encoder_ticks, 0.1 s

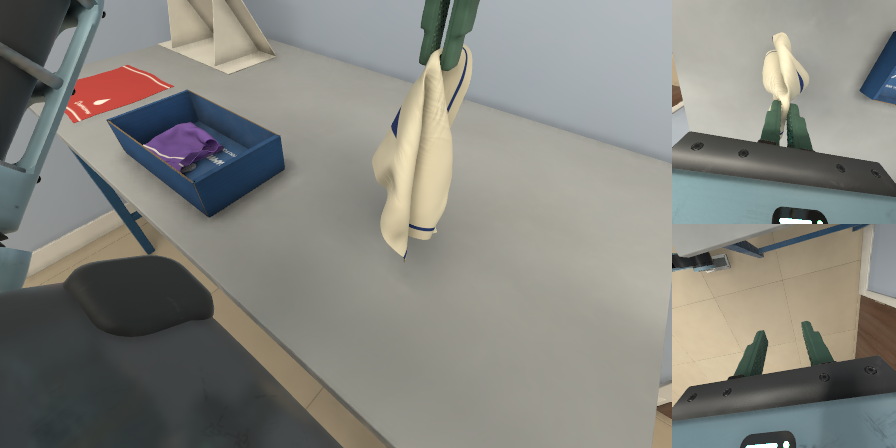R joints 139 58 -78 113 -75 108 -32, 466 -289 152, 1 0 -100, 100 0 1, 46. L joints 160 32 -92 85 118 -107 56, 520 176 274, 0 0 -100, 0 100 0, 10. Torso joints 253. Base. Head 40 47. Camera 221 51 373, 52 44 -73, 64 -77 0
3625,2708,1160,3331,1192,3272,1684,46,3872,2412,997,3013,3389,826,2689,10,253,0,0,2048,2503,2583

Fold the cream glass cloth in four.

3625,2708,1160,3331,1193,3272,1684,45,3868,2400,1000,3003,3393,826,2693,6,253,0,0,2048,2502,2583
